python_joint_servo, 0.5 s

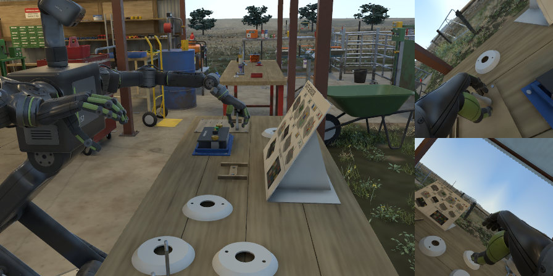R joints 56 140 -68 135 -136 -20 -120, 330 -399 245, 67 19 -71, 69 19 70, 70, tips 15 5 125, 21 89 126, 4 89 125, -12 90 122, -27 91 108. L joints 73 72 -76 78 81 -47 8, 558 493 26, 5 -1 -100, -100 0 -5, 32, tips 15 -23 124, 24 -71 126, 6 -70 125, -10 -40 66, -22 -39 60. Torso joints 310. Base. Camera 640 -1142 460, -13 95 -29, 99 12 -3
right.servo_j([0.984, 2.442, -1.188, 2.357, -2.377, -0.350, -2.099])
right.gripper.move(0.070)
right.move_thumb(0.015, 0.005, 0.125)
right.move_index(0.021, 0.089, 0.126)
right.move_middle(0.004, 0.089, 0.125)
right.move_ring(-0.012, 0.090, 0.122)
right.move_little(-0.027, 0.091, 0.108)
left.servo_j([1.271, 1.262, -1.327, 1.363, 1.415, -0.815, 0.132])
left.gripper.move(0.032)
left.move_thumb(0.015, -0.023, 0.124)
left.move_index(0.024, -0.071, 0.126)
left.move_middle(0.006, -0.070, 0.125)
left.move_ring(-0.010, -0.040, 0.066)
left.move_little(-0.022, -0.039, 0.060)
torso.move(0.310)
base.move(0.000, 0.000, 0.000)

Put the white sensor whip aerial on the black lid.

right.gripper.move(0.069)
right.move_thumb(0.015, 0.005, 0.124)
right.move_little(-0.028, 0.092, 0.108)
left.servo_j([1.271, 1.263, -1.327, 1.365, 1.414, -0.814, 0.133])
left.gripper.move(0.019)
left.move_thumb(0.015, -0.030, 0.124)
left.move_index(0.024, -0.062, 0.126)
left.move_middle(0.006, -0.063, 0.125)
left.move_little(-0.021, -0.039, 0.059)
